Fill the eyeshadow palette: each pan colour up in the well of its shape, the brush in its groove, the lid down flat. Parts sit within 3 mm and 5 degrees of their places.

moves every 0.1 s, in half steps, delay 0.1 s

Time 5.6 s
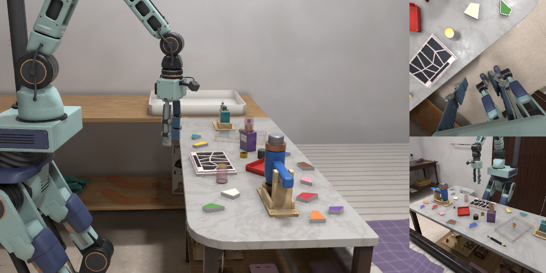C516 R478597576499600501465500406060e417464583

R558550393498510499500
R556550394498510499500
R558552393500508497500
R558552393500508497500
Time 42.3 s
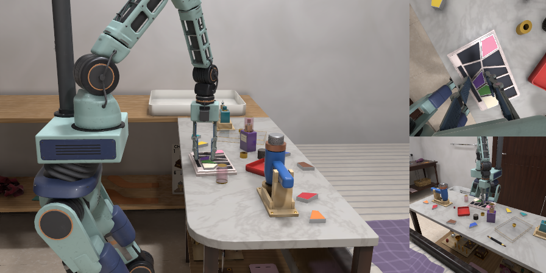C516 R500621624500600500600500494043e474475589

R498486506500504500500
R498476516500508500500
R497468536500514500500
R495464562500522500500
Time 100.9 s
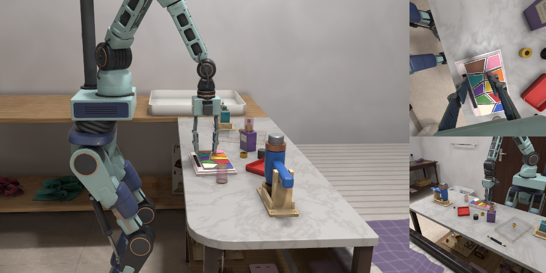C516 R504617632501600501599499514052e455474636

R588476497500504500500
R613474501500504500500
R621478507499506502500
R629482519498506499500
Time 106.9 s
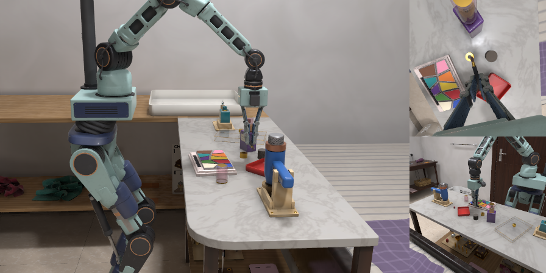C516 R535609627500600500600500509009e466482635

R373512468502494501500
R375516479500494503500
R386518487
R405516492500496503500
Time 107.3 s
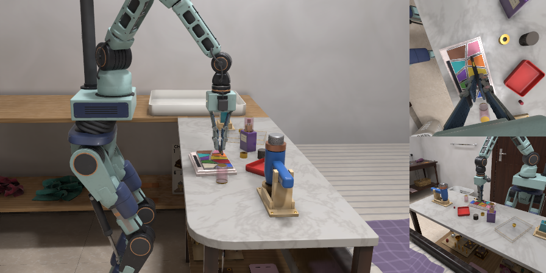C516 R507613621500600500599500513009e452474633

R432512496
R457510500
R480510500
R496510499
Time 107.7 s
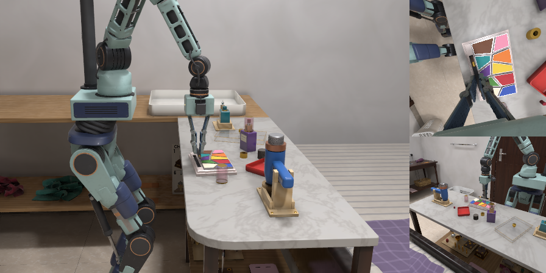C516 R494615620500600500599500515009e448472633

R500508500
R500506500
R500506500
hold
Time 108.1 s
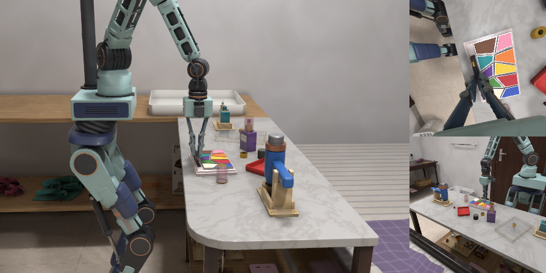C516 R494617620499600500599501515009e449473632

hold
hold
R501504498
R504508498501498498500
R503510500
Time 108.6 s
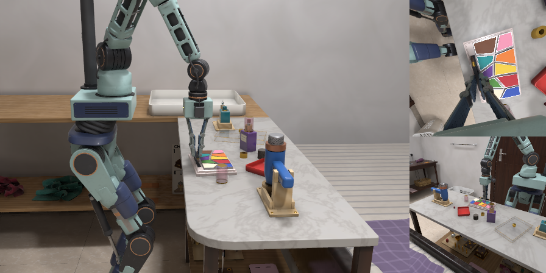C516 R494618620499600500599501515009e449474631

R500508500
R500508500
R500506500
hold
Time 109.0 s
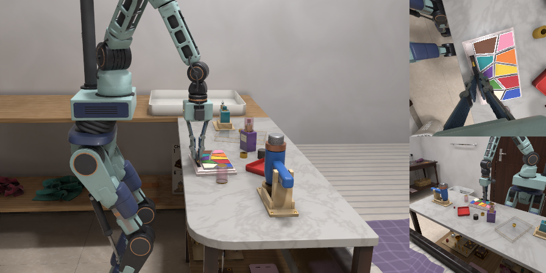C516 R494620620500600501599500515009e450474630

hold
R500500500500500500510
R500500500500500500508
hold
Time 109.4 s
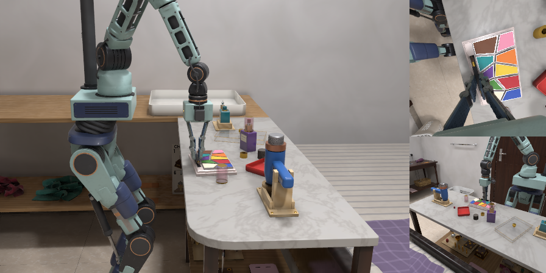C516 R494620620500600501599500515012e450475630

hold
hold
R500496500
R502490504
R508482516500502500500
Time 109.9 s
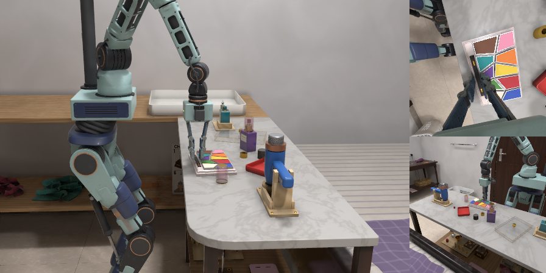C516 R494620620500600501599500515018e450474630

R517476533500504500500
R532474557500508500500
R543476579500510500500
R552482596500512500500
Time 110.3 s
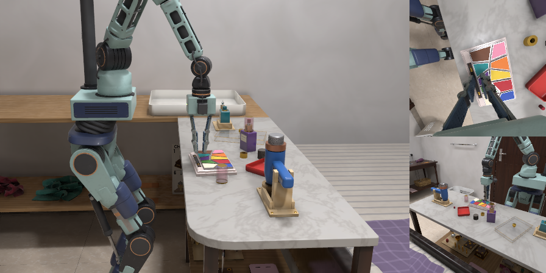C516 R499614629500600500599500511018e452471639

R556488607500514500500
R560494612500514500500
R558498608500514500500
R558498608500514500500
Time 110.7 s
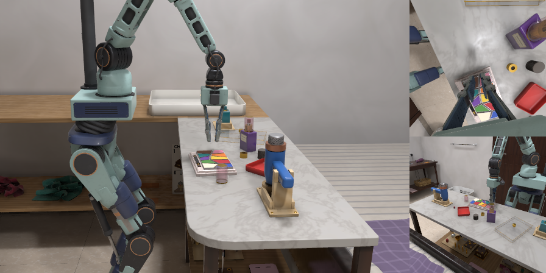C516 R512612653500600500600500501018e462471651

R561500611501514498500
R560500612501514498500
R558500608501514498500
R558500608501514498500
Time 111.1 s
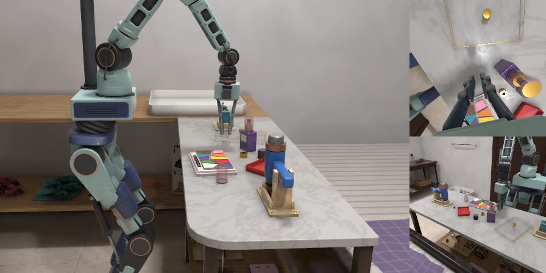C516 R524612678500600500599500490018e471475664

R558502611501514498500
R553502599501512498500
R544504580500510497500
R532504557
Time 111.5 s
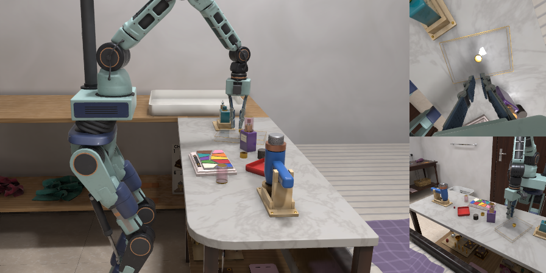C516 R536612700500600500598500480018e480482676

R519504537500504500500
R511502516
hold
hold
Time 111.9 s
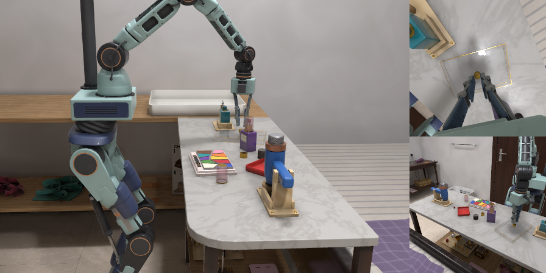C516 R540613707500600499597500477018e482484679

hold
R499504502501500498524
R500508503
R500512503
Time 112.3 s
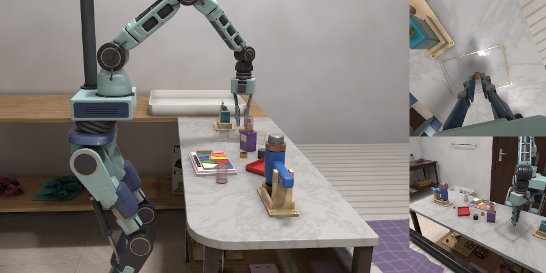C516 R540613707500600500597500477022e482484679

R500518503
R500522500
R500522500
R500516500
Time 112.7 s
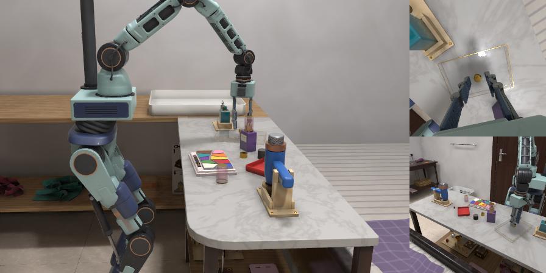C516 R540617708500600500597500477042e484487679

R500512500
hold
hold
hold
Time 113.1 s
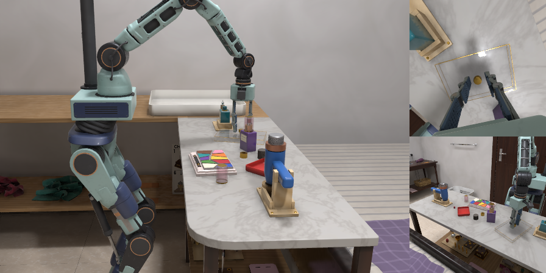C516 R540619708500600500597500477042e484487680

R500500500500500500470
hold
hold
hold
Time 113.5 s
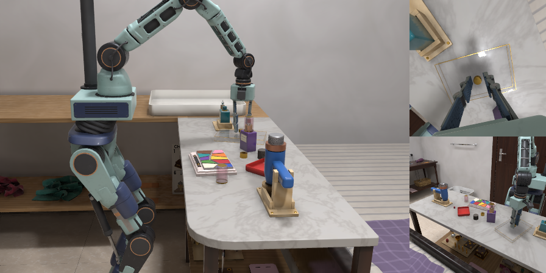C516 R540619708500600500597500477022e484487680

hold
hold
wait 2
R500496500
R500490500
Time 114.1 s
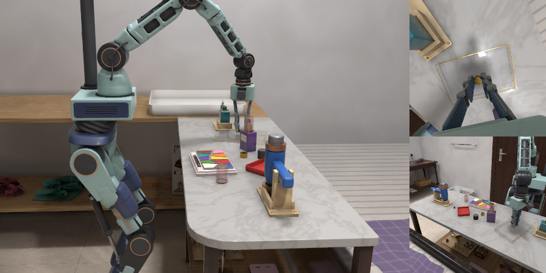C516 R540619708500600500597500477021e484487680

R500482500
R498474499
R498458496500502500500
R498440493
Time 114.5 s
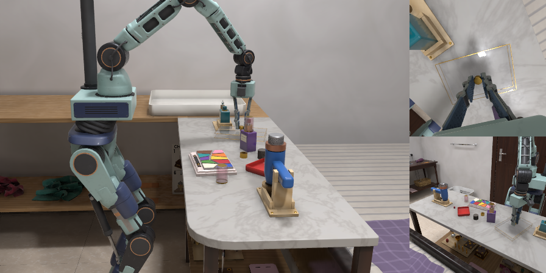C516 R540615708500600500597500477021e483485679

R494420488500504500500
R493404482499508502500
R490392477499510502500
R489386471500512500500
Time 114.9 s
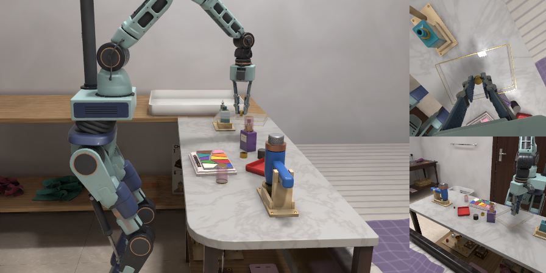C516 R538593704500600500596499472021e471474676

R485392458500516500500
R478414443500522503500
R472440422500530503500
R462466405500538500500
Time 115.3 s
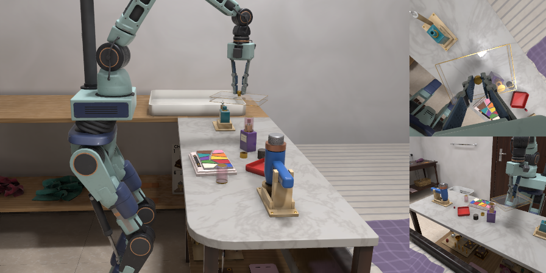C516 R534574691500600500590500456021e457465672

R456484393500542500500
R456496387499544502500
R455506385499546502500
R456512390499544502500
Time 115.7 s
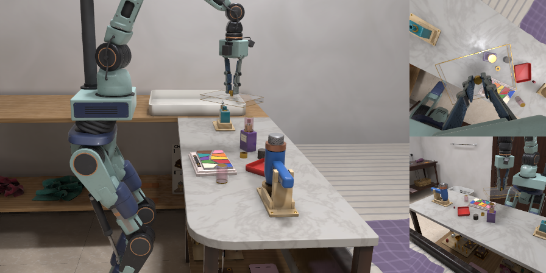C516 R524572667500600500570500429021e447460668

R458528394499542502500
R463546401497540500500
R466568410497536500500
R467580419499532502500
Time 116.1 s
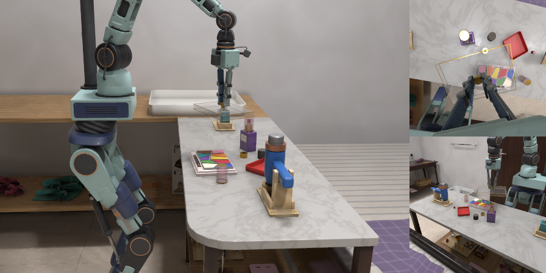C516 R516583645500600500545500411021e447461662

R467588421499530502500
R469590423498530499500
R474580432498526499500
R478568443497522500500
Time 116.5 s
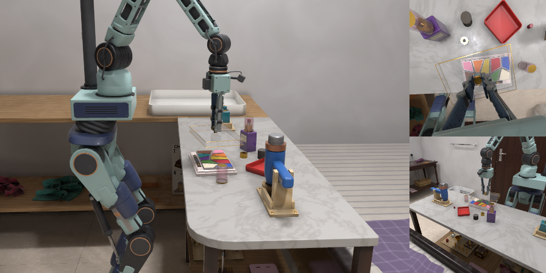C516 R509602628499600500524500403021e456467653

R485550461497516500500
R490530477500510500500
R494518488
R499512494
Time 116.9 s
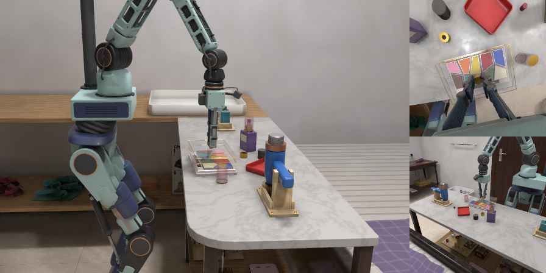C516 R507610622499600500516500401021e460471648

R500508500
R502506501
hold
R500502500
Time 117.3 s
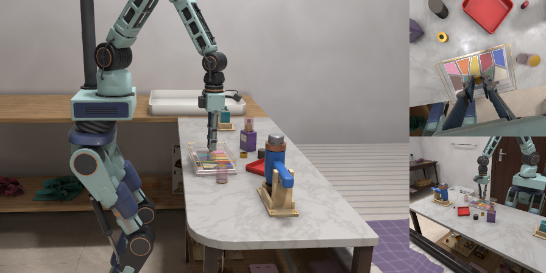C516 R507612622499600500516500401021e461472648

hold
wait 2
R502502501
R502506501
R503510500
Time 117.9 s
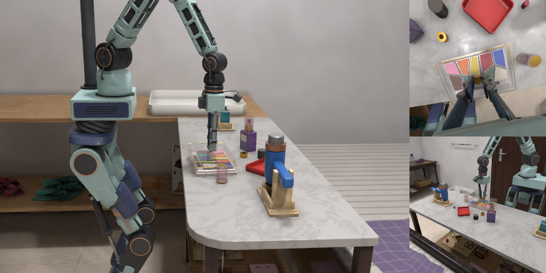C516 R507612622499600500516500401021e462472647

R501512498
R500516500
R500516500
R500512500
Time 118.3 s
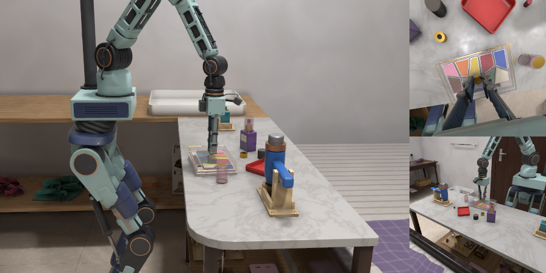C516 R508616622499600500516500401021e464474646

R500508500
hold
hold
R499504502500500500535
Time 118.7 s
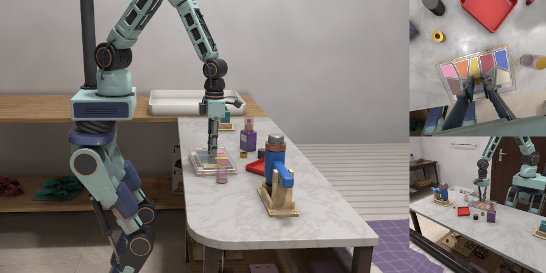C516 R508617622499600500516500401021e464475646

hold
R500502500
hold
hold
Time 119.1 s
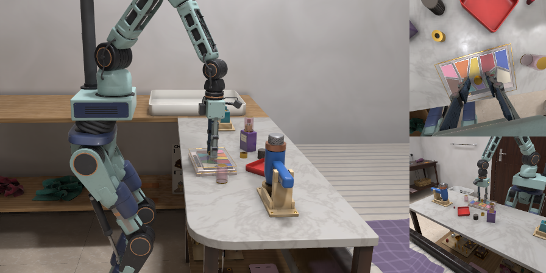C516 R508617622499600500516500401056e464475646

hold
R500498500
R500492500
R499484502
R499474502
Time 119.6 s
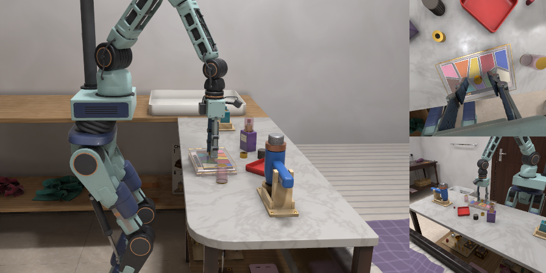C516 R508616622499600500516500401056e463474647

R495460504
R487446507
R473434515
R463424522
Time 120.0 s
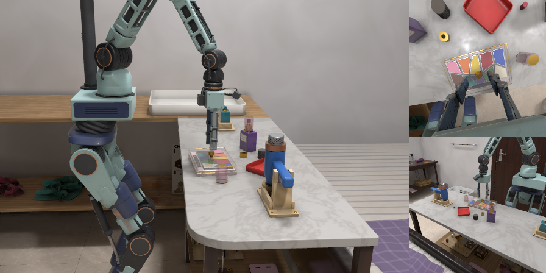C516 R505606623499600499516500401056e455467651

R458424525
R458428525
R465446519502502501500
R477464513
